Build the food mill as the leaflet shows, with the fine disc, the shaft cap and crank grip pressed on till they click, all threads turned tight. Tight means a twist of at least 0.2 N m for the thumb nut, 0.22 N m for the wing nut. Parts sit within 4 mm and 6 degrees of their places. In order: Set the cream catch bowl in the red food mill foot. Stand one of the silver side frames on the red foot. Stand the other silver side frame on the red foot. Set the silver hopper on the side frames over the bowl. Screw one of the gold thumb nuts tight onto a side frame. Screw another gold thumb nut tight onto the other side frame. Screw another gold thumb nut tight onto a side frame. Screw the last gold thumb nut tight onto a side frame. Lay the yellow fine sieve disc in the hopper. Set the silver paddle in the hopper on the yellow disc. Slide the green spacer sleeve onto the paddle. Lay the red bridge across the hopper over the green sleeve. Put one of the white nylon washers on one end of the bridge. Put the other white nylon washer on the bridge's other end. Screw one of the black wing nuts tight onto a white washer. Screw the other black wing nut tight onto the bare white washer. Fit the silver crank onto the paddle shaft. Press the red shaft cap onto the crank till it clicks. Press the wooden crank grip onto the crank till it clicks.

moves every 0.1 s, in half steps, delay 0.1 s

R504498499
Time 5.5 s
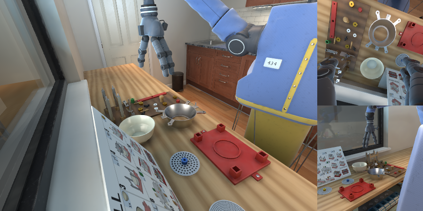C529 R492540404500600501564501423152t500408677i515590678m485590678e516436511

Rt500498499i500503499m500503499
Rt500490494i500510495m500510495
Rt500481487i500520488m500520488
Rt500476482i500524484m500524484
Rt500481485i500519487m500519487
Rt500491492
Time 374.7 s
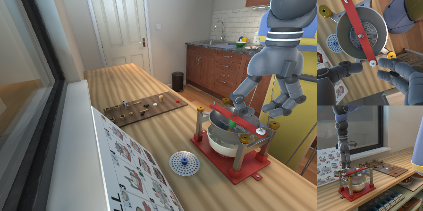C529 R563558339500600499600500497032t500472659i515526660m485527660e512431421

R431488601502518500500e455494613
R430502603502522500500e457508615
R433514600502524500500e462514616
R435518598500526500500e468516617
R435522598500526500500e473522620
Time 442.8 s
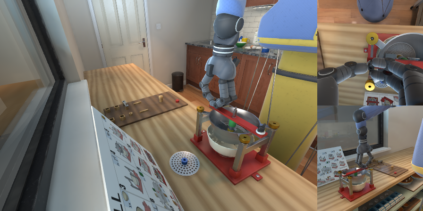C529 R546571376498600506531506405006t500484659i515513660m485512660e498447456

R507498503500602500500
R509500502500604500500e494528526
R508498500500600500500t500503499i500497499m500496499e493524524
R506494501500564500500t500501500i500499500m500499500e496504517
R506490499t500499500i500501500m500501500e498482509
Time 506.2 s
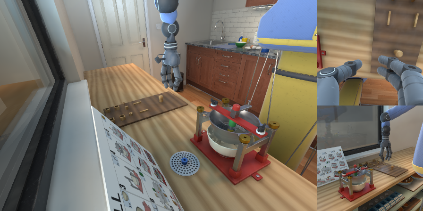C529 R510575436500600499455501590038t500469676i515529678m485530678e504439531

R449554588e534558584
R458558576e529560569
R471546552e521550546
R485540530e512540526
R496526511e506534515
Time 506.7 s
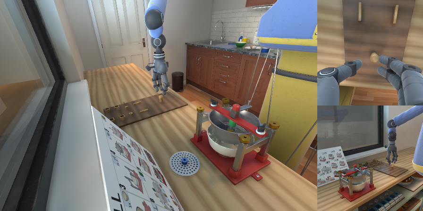C529 R498589458501600499456501590038t500469676i515529678m485530678e511451550

Re501512506
hold
hold
hold
hold
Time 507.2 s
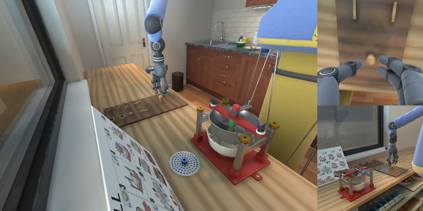C529 R497593459500600499456501590038t500469676i515529678m485530678e512454551

hold
R502496500
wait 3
R504512499502500500500e494500491
R504528499e490504486
R504534499
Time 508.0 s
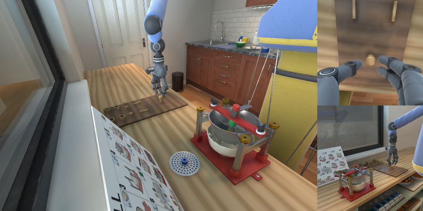C529 R497594459500600500456500590038t500469676i515529678m485530678e512454551

R504530501t500504500i500495500m500496500
R504514499t500512500i500487500m500488500
hold
R504498501t500502500i500498499m500499500
Rt500504498i500496498m500497499
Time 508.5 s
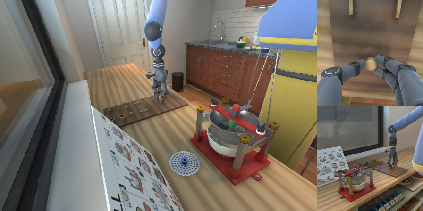C529 R497600459500600500456500590019t500478677i515520679m485520678e511456548

Rt500508497i500493497m500494498
Rt500510497i500492498m500493498
Ri500492498m500493498
hold
Rt500509497
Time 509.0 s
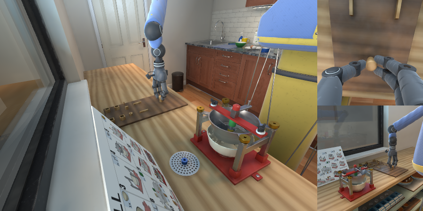C529 R497600459500600500456500590017t500479676i515519678m485519678e511456548

hold
R503494497
R505480495
R512462489
R531448468
R551442447t500506498i500494498m500495498
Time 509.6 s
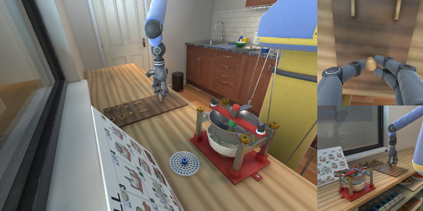C529 R498597458500600500456500590017t500480676i515519678m485519678e511455549

R567440427t500507497i500493497
R575438416t500508497i500492497m500494498
R578440414t500510496i500491497m500493497e468472425
R580442411e468466415
R582444411
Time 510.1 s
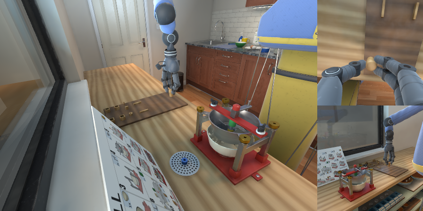C529 R513582440500600500456500590017t500479676i515518678m485519677e505450536

R584448412m500493498
R581442409e475476397
R582448411e478470392
R582450411e484474389
R582448411e491472383
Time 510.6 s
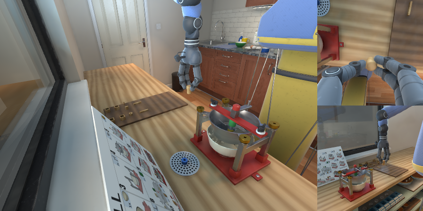C529 R534568417500600500456500590016t500480676i515518678m485519677e497442507

R584452412e496474380
R583450408500498500500e500472379
R584454410e506474379
R583456408e513474380
R585456408e517476383
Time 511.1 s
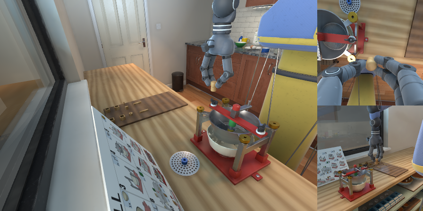C529 R554556393499600500455499589016t500480676i515518678m485519677e497434473

R585460408e527468380
R579466416e539442386
R572472423e540442400
R554486442e527474432
R536500463e513504460
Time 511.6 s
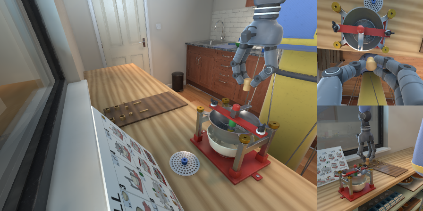C529 R575547370499600501455499589016t500480676i515518678m485519677e506422440

R517504484e501510487
hold
R504498499
hold
R503498495
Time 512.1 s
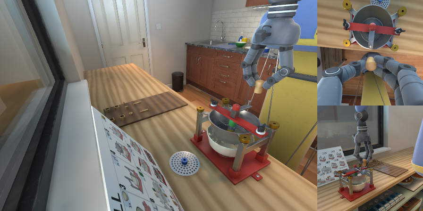C529 R579547365500600500455500589016t500480676i515518678m485519677e508422433

R489498490
R476500485499500502500
R467504481499500504500
R467508481499498504500
R478512485
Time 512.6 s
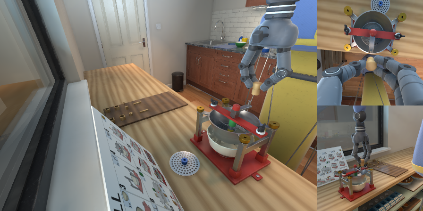C529 R574548363499600500455500589016t500480676i515518678m485519677e508422434

R492514492499500502500
R501508498
R504502499
R504498499
hold
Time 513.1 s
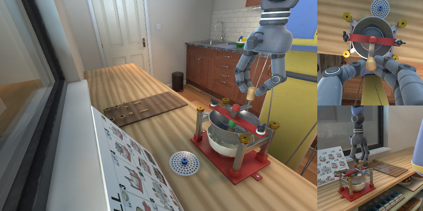C529 R571551361497600499454499589016t500480676i515518678m485519677e507424434

hold
R504500499
R504502499
R504504499
R502504500
R504504499
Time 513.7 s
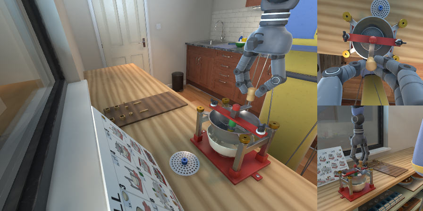C529 R571551361497600499454500589016t500480676i515518678m485519677e507425433

R504504499
R504508499
R502510500
R502510500
R502508500
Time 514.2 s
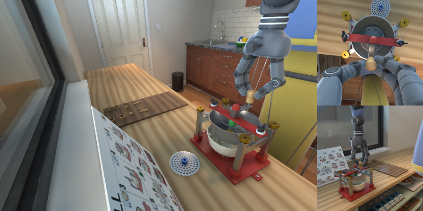C529 R571553361497600499454499589016t500480676i515518678m485519677e507426433

R504508499
R504506499
hold
R502500500
hold
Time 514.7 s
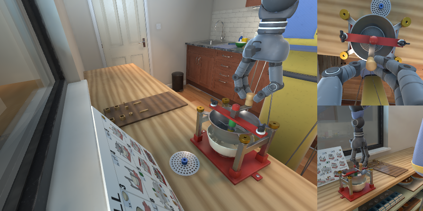C529 R571556361497600499454499589016t500480676i515518678m485519677e507428433

hold
R504498499
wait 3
Rt500517494i500485495m500487496
Rt500525489i500479492m500481493
R504500499t500525488i500479491m500481492
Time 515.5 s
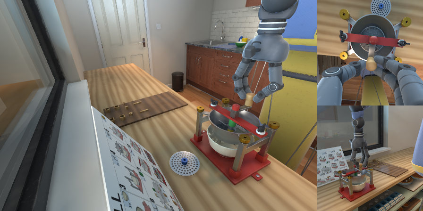C529 R571556361497600499454499589015t500480676i515518678m485519677e507428433

R504502499i500479491m500480492e503496497
R504504499t500524489m500481492e501502498
R501504498
R502506500t500519492i500484493m500485494
R502508500i500484494
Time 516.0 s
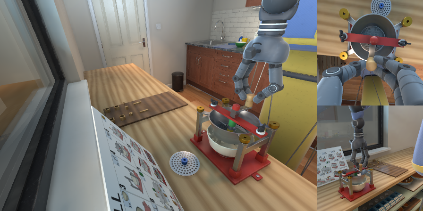C529 R571557360497600499454499589014t500481676i515517677m485518677e507428432

R502508500t500521491i500482493m500483494
R500510500t500524489i500480492m500481493
R500512500
R500514500
R502498500t500525488m500481492
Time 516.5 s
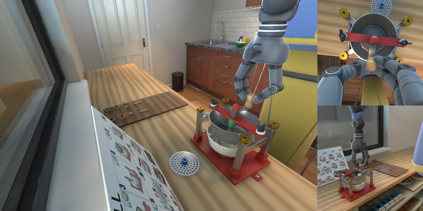C529 R571557361497600499454499589014t500481676i515517677m485518677e507429432

hold
hold
R502500500
hold
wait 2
R500500500
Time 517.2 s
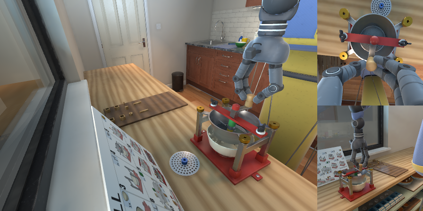C529 R571557360497600499454499589014t500481676i515517677m485518677e507428432

R500498500
R502496500
R502496500
R502494500
R504494499
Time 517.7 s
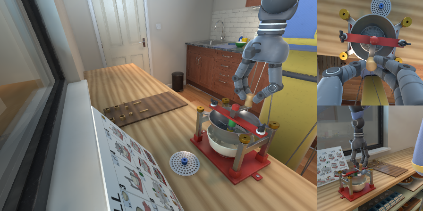C529 R571556361497600499454499589014t500481676i515517677m485518677e507428432

R504494499
R504492499
R504492499
R504492499
R504492499t500524489m500481493
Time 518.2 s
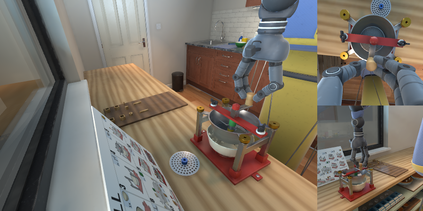C529 R571555361497600499454499589014t500481676i515517677m485518677e507428432

R504492499
R504498499
hold
hold
hold
hold
